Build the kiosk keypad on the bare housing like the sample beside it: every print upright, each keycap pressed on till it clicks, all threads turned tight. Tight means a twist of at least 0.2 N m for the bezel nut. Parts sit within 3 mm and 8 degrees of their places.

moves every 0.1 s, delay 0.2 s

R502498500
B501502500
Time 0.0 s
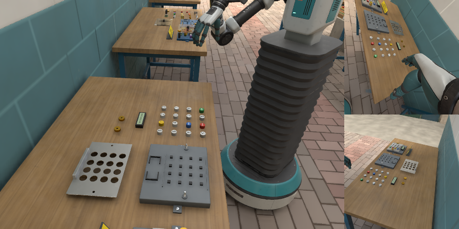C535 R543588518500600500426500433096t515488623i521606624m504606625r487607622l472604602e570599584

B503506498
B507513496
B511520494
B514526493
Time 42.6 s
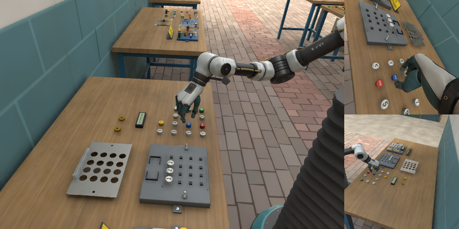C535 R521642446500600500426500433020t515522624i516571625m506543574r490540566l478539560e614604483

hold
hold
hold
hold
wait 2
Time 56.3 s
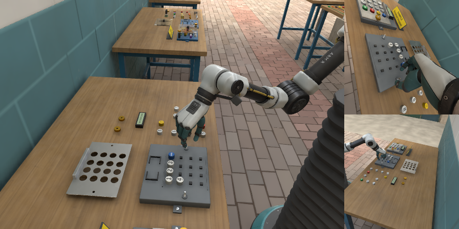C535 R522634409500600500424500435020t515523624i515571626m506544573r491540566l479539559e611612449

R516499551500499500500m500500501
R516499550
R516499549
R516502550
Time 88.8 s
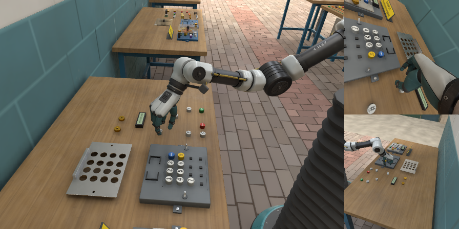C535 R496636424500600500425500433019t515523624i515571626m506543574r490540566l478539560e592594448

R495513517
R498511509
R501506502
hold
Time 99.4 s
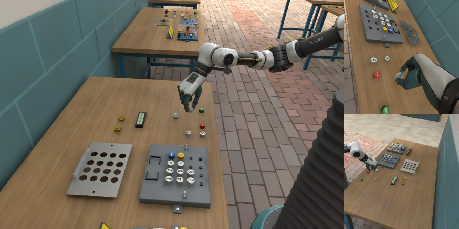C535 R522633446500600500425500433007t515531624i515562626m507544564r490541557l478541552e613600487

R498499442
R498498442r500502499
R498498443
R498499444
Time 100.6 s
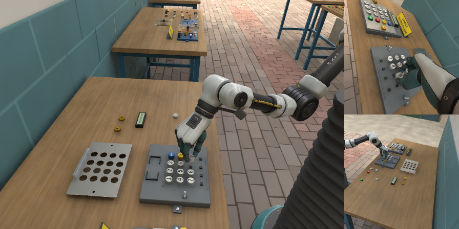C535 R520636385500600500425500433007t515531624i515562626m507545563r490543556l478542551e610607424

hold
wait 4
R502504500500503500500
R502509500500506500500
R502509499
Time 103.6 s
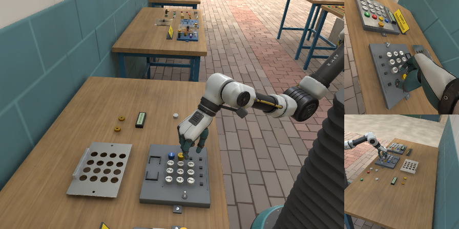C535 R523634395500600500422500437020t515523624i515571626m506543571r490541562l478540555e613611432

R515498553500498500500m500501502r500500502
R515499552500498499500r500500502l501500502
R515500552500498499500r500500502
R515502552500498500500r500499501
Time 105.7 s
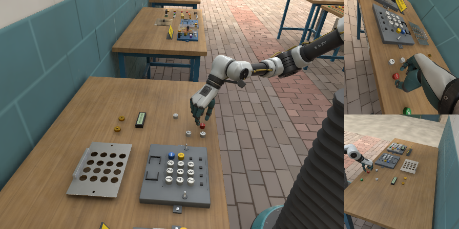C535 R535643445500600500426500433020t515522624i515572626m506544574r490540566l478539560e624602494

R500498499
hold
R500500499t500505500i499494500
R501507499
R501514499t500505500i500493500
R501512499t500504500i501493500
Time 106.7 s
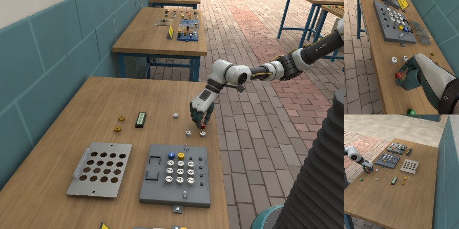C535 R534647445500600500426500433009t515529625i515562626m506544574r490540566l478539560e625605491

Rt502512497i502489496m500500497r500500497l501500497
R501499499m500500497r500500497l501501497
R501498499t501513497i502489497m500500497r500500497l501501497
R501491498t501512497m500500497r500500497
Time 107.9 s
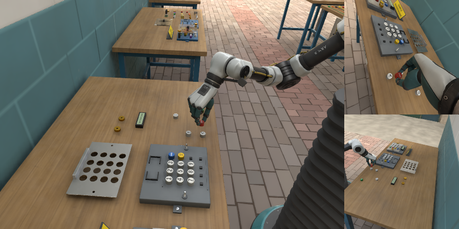C535 R530634428500600500426500433008t515530624i516560626m506544566r490541557l478541552e616612467

R485499446
R487500452
R490502460m500500499r500502499
R493504473
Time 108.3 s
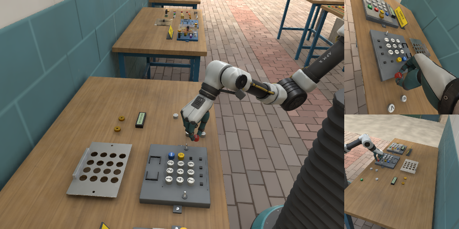C535 R523634405500600500426500433008t515530624i516560626m507545563r490542556l478541551e611612440

R496505483
R499503492500500500500
hold
hold
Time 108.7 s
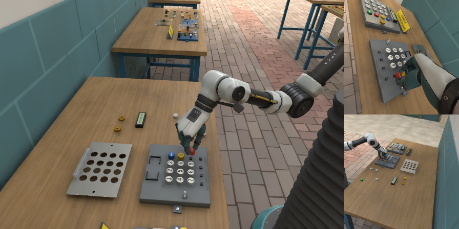C535 R520636394500600500426500433008t515530624i516560626m507545563r490543555l478542551e610610432

hold
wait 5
R502498501
hold
hold
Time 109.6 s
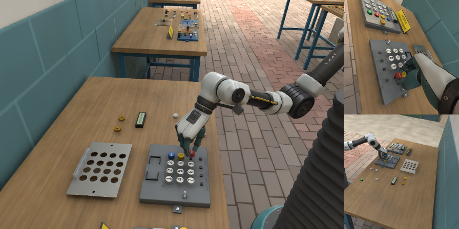C535 R520636394500600500426500433008t515530624i516560626m507545563r490543555l478541551e610610432

hold
R501503500500502500500
R500508501500503500500
R501509500
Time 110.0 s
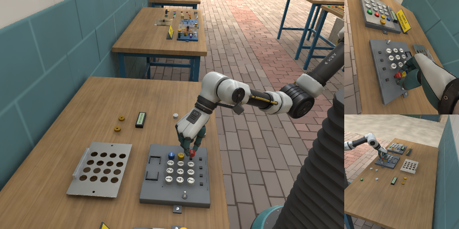C535 R520637394500600500425500434008t515530624i516560626m507545563r490543555l478541551e610610432

R501505500
R501503499
R501503500
R502502500
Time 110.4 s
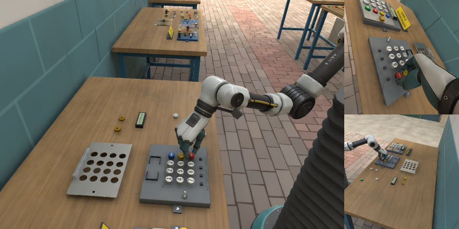C535 R520640395500600500424500435008t515530624i516560626m507545563r490543555l478541551e611610432

R502500500t502512496
hold
hold
Rt501506499i501494498
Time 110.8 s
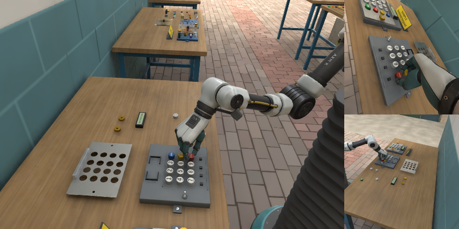C535 R520641395500600500424500435008t516530624i516561626m507545563r490543555l478541551e611611432

R501497500t499500500i500499500
Rt500498500i500502500
R501496500t500496500i500504500
R502490500t500491500i500510499m500500502r500499502l500499501
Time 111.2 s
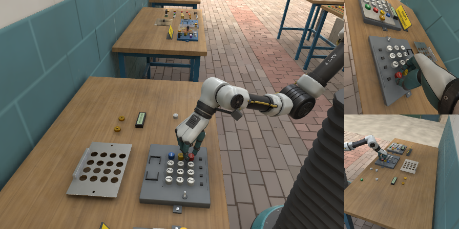C535 R520641395501600500424500435010t515529624i516563626m507545562r490543555l478541551e611611432

R503484502t499493500i499509499m500497504r500496503l501497503
R507482514500499500500t499497500i499505500m500498507r500499505l501498505
R512485528500497500500m500499507r500499504
R517491541500494500500t500501500i500499500m500500506r500500506
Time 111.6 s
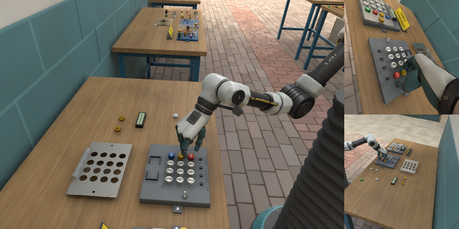C535 R521636397500600500424500435021t515522624i515572625m507543567r490541559l479539554e611611434

R520496548500491500500m500500502l500500502
R522501551500490500500m500500502r500500504
R521504549500491500500m500501502r500500502l500500502
R519510540500492500500
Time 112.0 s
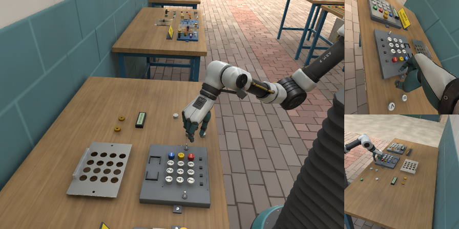C535 R528635416500600500432500427019t515523624i515571625m507543572r490540565l478539557e614613458

R515514532500494500500l501500502
R509515519
R504513509500499500500
R502507502
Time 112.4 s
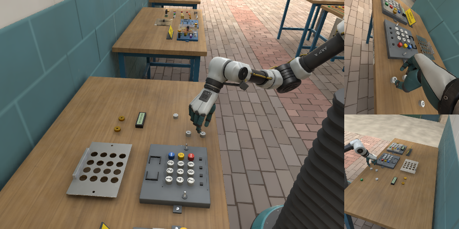C535 R534640430500600500439500421020t515523624i515571625m507544574r490540566l479539559e619610478

hold
hold
hold
hold
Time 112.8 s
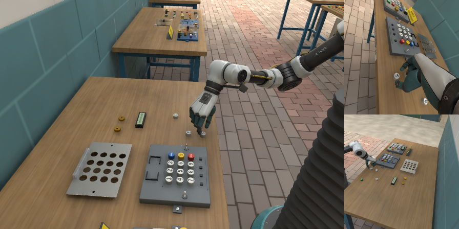C535 R534642431500600500439500421020t515523624i515571625m507544574r490540566l479539559e620610479

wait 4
R500499499
hold
hold
hold
R501507498t500504500i500495500
R501514497
R501512498t500504500i500495500
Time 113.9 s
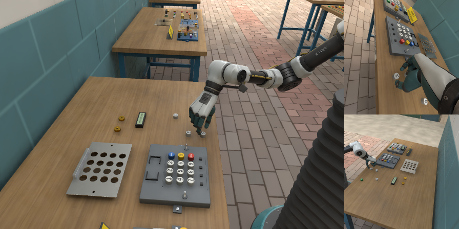C535 R534643431500600500439500421020t515523624i515571625m507544574r490540566l479539559e620610478

R501504499t500504500i500495500
Ri500495500
R501499499t500503500i500495500
Rt500504500i501495500
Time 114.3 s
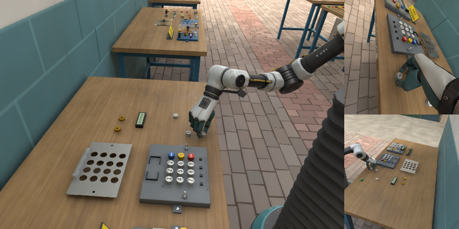C535 R534647431500600500439500421011t515528624i515564625m507544574r490540566l479539559e621611476

Rt500501499i500498499
Rt501505499i501494498m500500499r500500499l500500499
R501498499t501510497i502490496m500500497r500500497l500500497
R501491499t501511497i502490497
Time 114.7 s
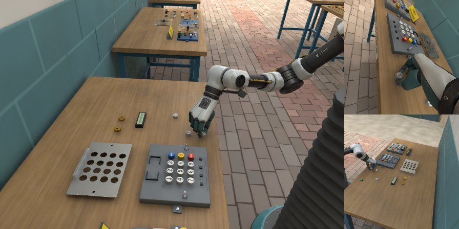C535 R534647431500600500439500421009t515529624i515562625m507544574r490540566l479539559e621611476

R501483497t501511497m500500497r500500497l501500497
R499475488i501490497m500500497r500500497
R498471477m500500497r500500497l501501498
R496474463m500500497r500500497l500501498
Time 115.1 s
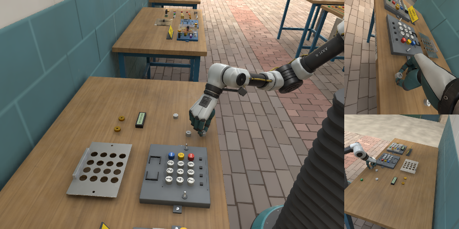C535 R534643430500600500439500421007t515530624i516561625m507544570r490540562l479539556e620611476

R495481452
R494489445m500500497r500501497l500500498
R493494443
R494497444m500500497l500501498
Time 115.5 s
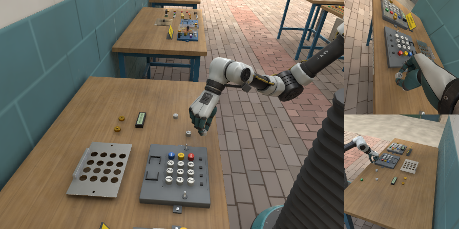C535 R532634414500600500439500421007t515530624i516561625m507544567r490540559l479540553e615614454

R494498445500500500500r499501498
R494498445
R494498446m500501499r500501499l500501499
R496500452
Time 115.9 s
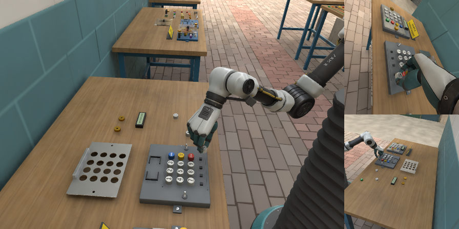C535 R529634390500600500439500421007t515530624i516561625m507544564r490541557l478541551e613611429

R497502459
R498504472
R499505483
R500503493
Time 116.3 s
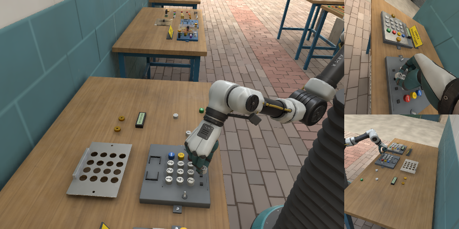C535 R527635371501600500439501421008t515530624i516561625m507545563r490542556l478542551e613606415

R501500497
hold
hold
hold
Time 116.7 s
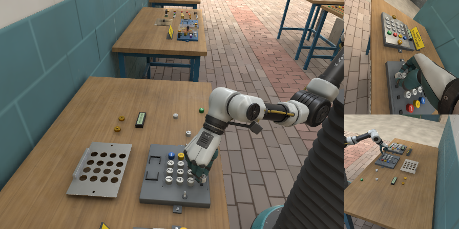C535 R527636368500600500439500421008t515530624i516561625m507545563r490542556l478542551e613605414

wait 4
R501498501
hold
hold
R502499500
hold
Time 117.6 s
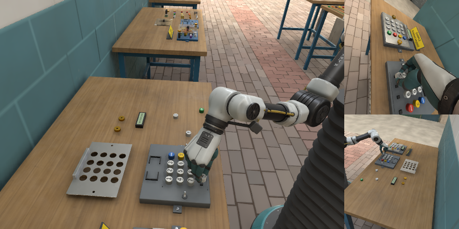C535 R527636369500600500439500421008t515530624i516561625m507545563r490542556l478542551e613605414

hold
R501504499500499500500
R500509499500498500500
R500509499
R501505499
R501504499
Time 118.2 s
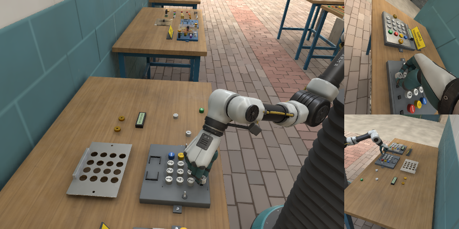C535 R527639369500600500440500420008t515530624i516561625m507545563r490542556l478542551e613605415

R502503499
hold
hold
R501500500
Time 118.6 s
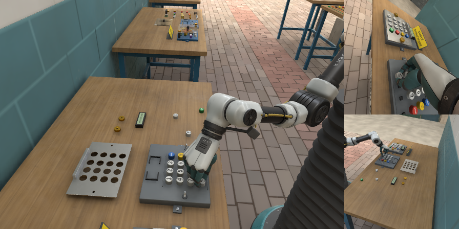C535 R527641368500600500440500420008t515530624i516561625m507545563r490542556l478542551e613606415

hold
R501499500t500508498i501492498r500501500
Rt500503499i500497499
R501498500t500499500i500501500r500499500
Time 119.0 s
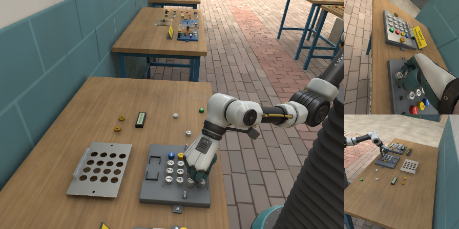C535 R527641368500600500440500420009t515529624i515562625m507545563r490542556l478542550e613606415

Rt500497500i500503500r500499500
R501496500t500495500i500505500
R501491500t500493500i500509500m500498503r500499504l501498502
R501484502t500496500i500507500m500499503l501498505
R499482514m499499509r500499507l500499504
R496484528m499499507l499501504
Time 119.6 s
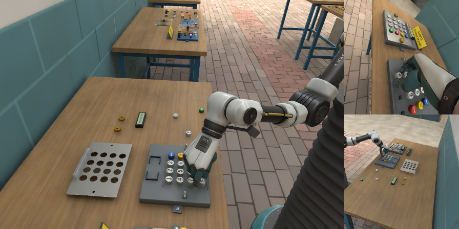C535 R527638369500600500440500420019t515523624i515570625m507544565r491541559l479540553e612605415

R493490541m500500506r499500504l500499504
R492494549500501500500l501499504
R492497552m500501502r500500502
R492498552500502500500
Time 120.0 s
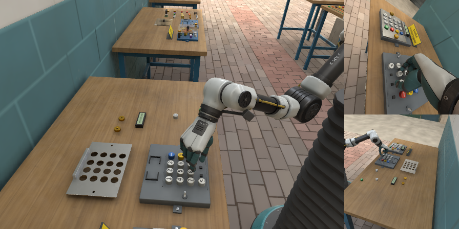C535 R523634384500600500440500420020t515523624i516571625m507543573r490540565l479539558e609607426

R491498552500502500500
R492498552500502500500
R491498551500502500500
R491499552500503500500
